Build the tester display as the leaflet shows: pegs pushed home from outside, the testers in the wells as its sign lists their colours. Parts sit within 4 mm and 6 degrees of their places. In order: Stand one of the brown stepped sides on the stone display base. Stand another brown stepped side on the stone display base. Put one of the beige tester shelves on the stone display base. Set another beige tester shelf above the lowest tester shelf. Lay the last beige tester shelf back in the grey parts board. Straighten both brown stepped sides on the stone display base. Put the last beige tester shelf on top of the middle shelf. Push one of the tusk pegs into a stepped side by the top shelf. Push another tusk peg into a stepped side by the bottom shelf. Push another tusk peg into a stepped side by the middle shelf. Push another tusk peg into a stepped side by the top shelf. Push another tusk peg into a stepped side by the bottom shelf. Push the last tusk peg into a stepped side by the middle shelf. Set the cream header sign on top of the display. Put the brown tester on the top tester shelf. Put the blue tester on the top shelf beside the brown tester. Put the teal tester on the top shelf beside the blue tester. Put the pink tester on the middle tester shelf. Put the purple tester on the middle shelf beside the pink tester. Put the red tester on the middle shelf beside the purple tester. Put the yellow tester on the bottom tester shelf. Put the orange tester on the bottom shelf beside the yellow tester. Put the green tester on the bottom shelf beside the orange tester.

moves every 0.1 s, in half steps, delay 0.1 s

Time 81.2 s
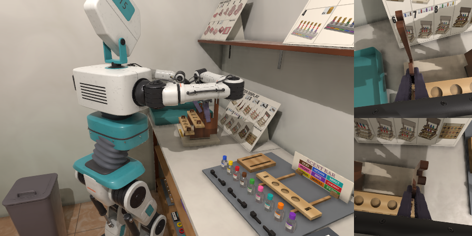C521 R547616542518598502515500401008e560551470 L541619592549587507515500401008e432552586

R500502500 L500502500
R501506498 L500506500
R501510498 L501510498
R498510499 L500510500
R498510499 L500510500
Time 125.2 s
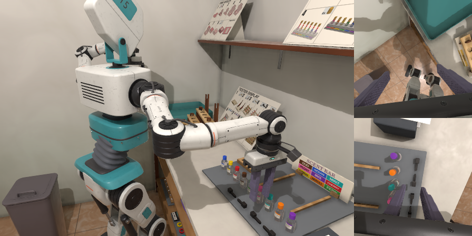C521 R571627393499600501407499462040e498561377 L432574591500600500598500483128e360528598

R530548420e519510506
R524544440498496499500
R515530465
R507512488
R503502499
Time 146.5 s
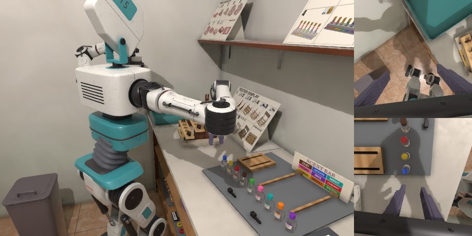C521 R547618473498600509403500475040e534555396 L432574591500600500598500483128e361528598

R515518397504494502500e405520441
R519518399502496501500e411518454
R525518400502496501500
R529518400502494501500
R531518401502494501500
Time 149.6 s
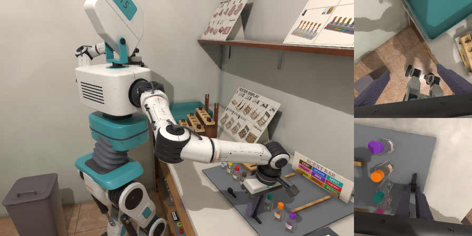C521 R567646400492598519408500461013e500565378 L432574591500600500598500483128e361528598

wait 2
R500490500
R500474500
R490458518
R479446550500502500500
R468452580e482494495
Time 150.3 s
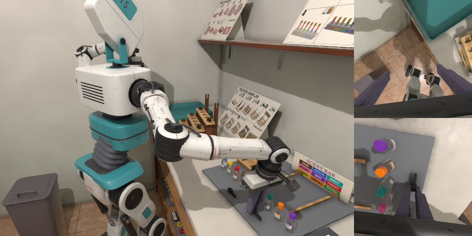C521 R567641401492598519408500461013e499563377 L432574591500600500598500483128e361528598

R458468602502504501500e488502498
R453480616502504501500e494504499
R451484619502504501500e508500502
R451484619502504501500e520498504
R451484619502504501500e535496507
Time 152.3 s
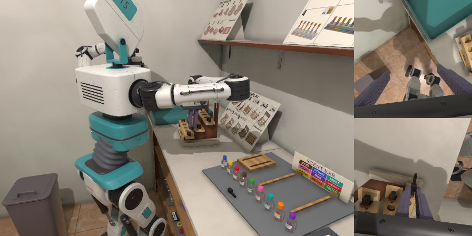C521 R522618527495598519403500476013e557545447 L432574591500600500598500483128e361528598

R482482629504506502500
R482482629e471484616
R482482629503504499500e461488618
R482482629503506499500e452494613
R482484629
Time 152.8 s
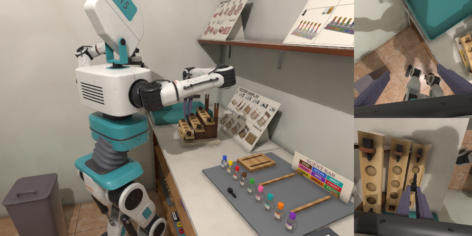C521 R516613562495598519402499480013e551541481 L432574591500600500598500482128e361528598

R484484630504504497500
R483482632504504497500
R485502619503504499500
R488542598503504499500
R494576565
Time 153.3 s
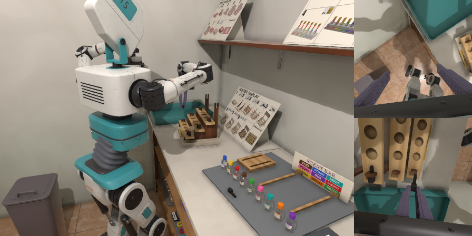C521 R511611595496598519401499484013e531543510 L432574591500600500598500483128e361528598

R500594525504502497500
R505586498
R507560488
R505532491
R503512495
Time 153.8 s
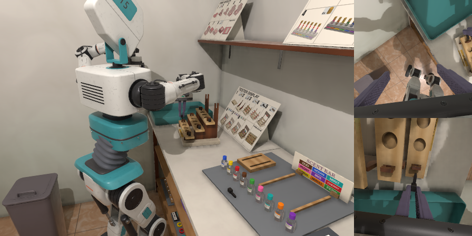C521 R510631602497598520401500486013e526555515 L432574591500600500598500482128e361528598

hold
hold
hold
R500500500
R500504496
R502506492
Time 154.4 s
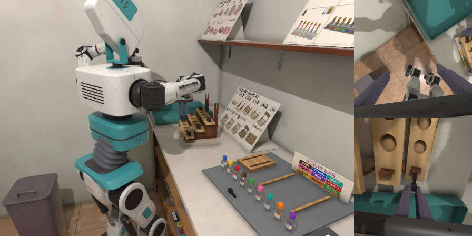C521 R510633601497598520401500486013e526555515 L432574591500600500598500483128e361528598

R503506490
R504502489
R504500489
R501500489
R502500488
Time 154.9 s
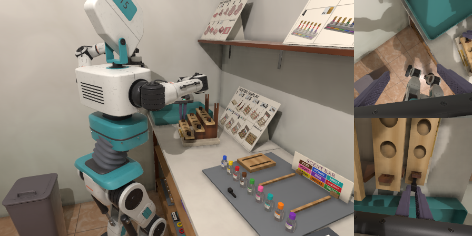C521 R511634599497598521401500486013e529555513 L432574591500600500598500483128e361528598

R502500488
R501500489
R501500489
R502500488
R502500488
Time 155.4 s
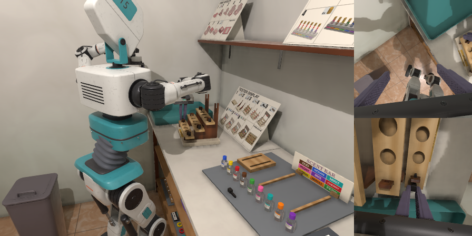C521 R512634595497598520401500486013e532555510 L432574591500600500598500483128e361528598

R501500489
R503500490
R501500494
R500500500
R500500504
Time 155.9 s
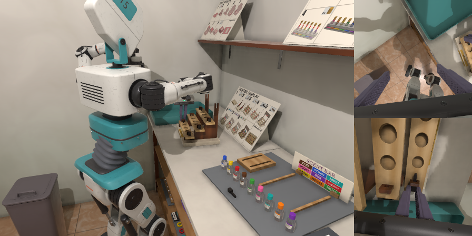C521 R512634593497598520401500486013e534554508 L432574591500600500598500483128e361528598

hold
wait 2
R500500500500500500514
R500500500500500500508
hold
hold
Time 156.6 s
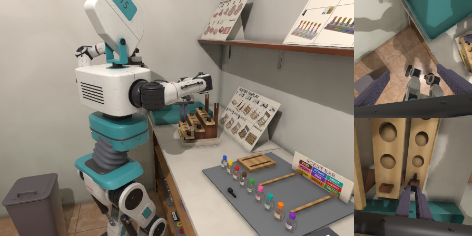C521 R512634594497598520401500486016e534554509 L432574591500600500598500483128e361528598

hold
hold
R501488503
R501468507
R501444498500498500500
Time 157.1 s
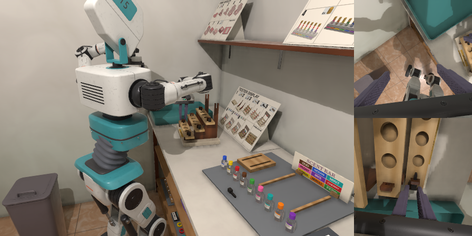C521 R512632594497598520401500486021e534554509 L432574591500600500598500483128e361528598

R505422478
R511416454500496500500
R515420435500496500500
R514442419500496500500
R513468405497496501500e548470421
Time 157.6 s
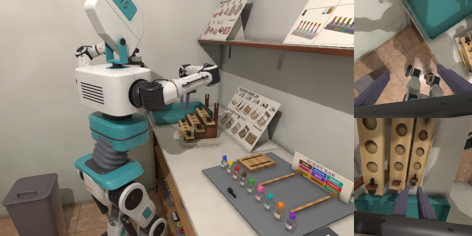C521 R514611583497598521401501483021e540543500 L432574591500600500598500483128e361528598

R512492395497494501519
R509508391
R509514391497496501500
R509516391497496501500
R509516391497496501500
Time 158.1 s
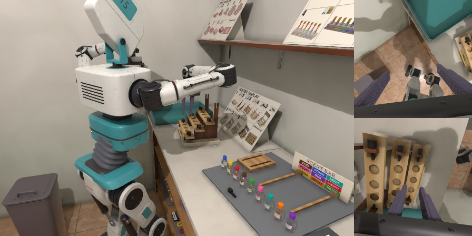C521 R517610555496598521402501479040e553539476 L432574591500600500598500483128e361528598

R509514391497496501500
R509514391497494501500
R509516391
R514516391497496501500e493516387
R518516391497496501500
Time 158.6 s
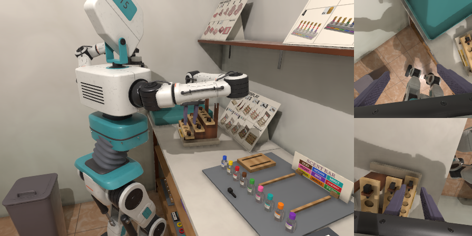C521 R520614525495598521403500475040e557543447 L432574591500600500598500483128e360528598

R523514392497496501500
R528516394497496501500
R533516397498494499500
R539514398
R542514398497496501500
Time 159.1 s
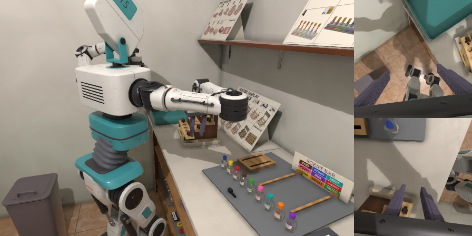C521 R528618496494598521404501471040e547551412 L432574591500600500598500483128e360528598

R543514400497496501500e408538405
R545514401498496499500e406538422
R546514402498496499500e409530437
R546514400497496501500e415524451
R546514400497496501500
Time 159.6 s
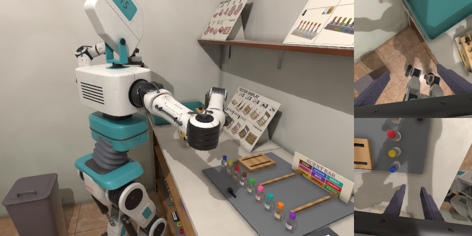C521 R540621469493598521406500467040e521561387 L432574591500600500598500483128e361528598

R545518401498496499500
R543524400498496499500e439508478
R541532404498496499500e450510484
R536542408498496499500e462508491
R528546420496496498500e470504493
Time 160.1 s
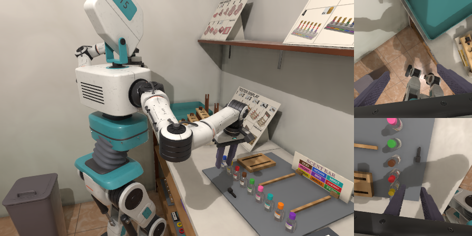C521 R551628443492598520407500463040e502565379 L432574591500600500598500483128e360528598

R520544438
R510532460498498499500
hold
R501502498
hold
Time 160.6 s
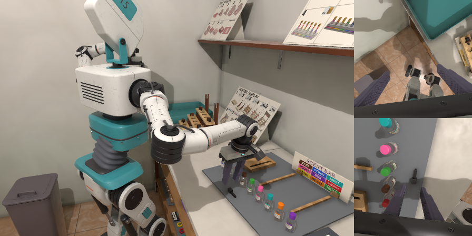C521 R554636431492598520408500461040e497565377 L432574591500600500598500483128e361528598

hold
hold
R500518500500502500488
R500538500
R500544500500502500500e503512504
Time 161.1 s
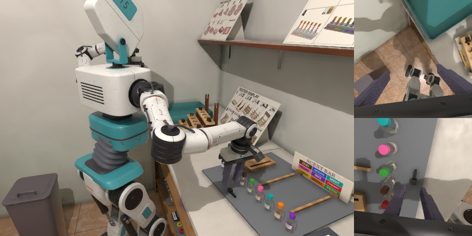C521 R555639431492598519408500462040e497565377 L432574591500600500598500483128e361528598

R500540500
R500526500
hold
hold
R500500500500500500472
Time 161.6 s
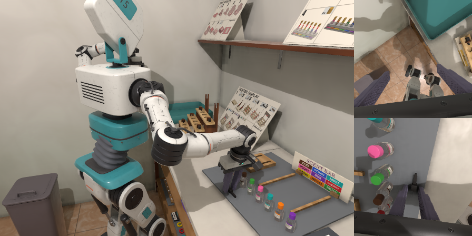C521 R555646431492598519407500462028e498567378 L432574591500600500598500483128e360527598

hold
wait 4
R500498500
R500482500
R498464508
R494446536500502500500
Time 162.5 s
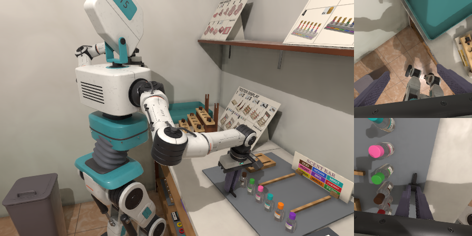C521 R555644431492598519407500462013e498566378 L432574591500600500598500483128e360527598

R490434565500504500500e525494504
R480438583e536498508
R474448593500502500500e550500516
R470460597502504501500
R467468598502504501500
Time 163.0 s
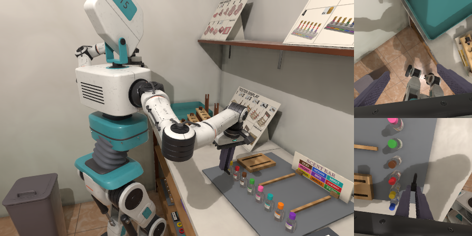C521 R551630446493598519407500464013e506565380 L432574591500600500598500483128e361528598

R466472600501504503500
R465472602502504501500e582484542
R465472602502504501500e584482550
R466472600502504501500e589472567
R466472600
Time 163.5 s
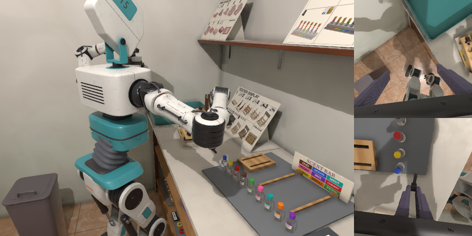C521 R542621473494598519405500468013e528560391 L432574591500600500598500483128e361528598

R463472601502504501500
R466470600
R468470601502504501500
R473472604502504501500e553454611
R478472604e540452611
